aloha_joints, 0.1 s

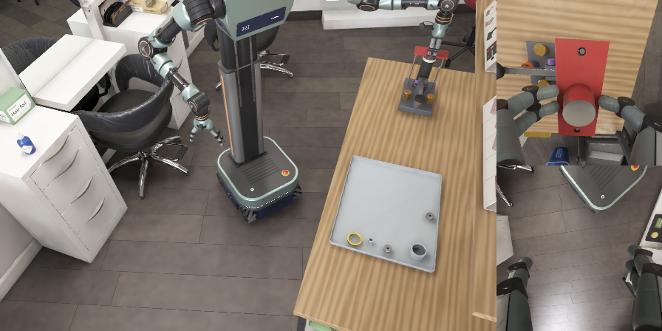R joints -49 31 119 22 -68 -34, 159 -337 817, 0 0 -100, 64 77 0, 126, tips 0 -75 146, 12 74 147, -12 74 147. L joints 35 56 54 -137 101 99, 461 679 1072, -1 0 -100, -63 78 1, 49, tips 0 33 132, 12 -33 133, -12 -33 133. Torso joints 850. Base. Camera 1393 -726 2129, -58 28 -77, 50 87 -6
[0.615, 0.971, 0.938, -2.392, 1.769, 1.728, 0.39, 0.000, 0.033, 0.132, 0.012, -0.033, 0.133, -0.012, -0.033, 0.133, -0.851, 0.550, 2.083, 0.379, -1.181, -0.593, 1.00, 0.000, -0.075, 0.146, 0.012, 0.074, 0.147, -0.012, 0.074, 0.147, 0.850, 0.000, 0.000, 0.000]

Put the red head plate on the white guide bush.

[0.602, 0.970, 0.941, -2.386, 1.759, 1.732, 0.27, 0.000, 0.016, 0.124, 0.012, -0.019, 0.128, -0.012, -0.019, 0.128, -0.851, 0.551, 2.082, 0.381, -1.179, -0.593, 1.00, 0.000, -0.075, 0.146, 0.012, 0.074, 0.147, -0.012, 0.074, 0.147, 0.850, 0.000, 0.000, 0.000]
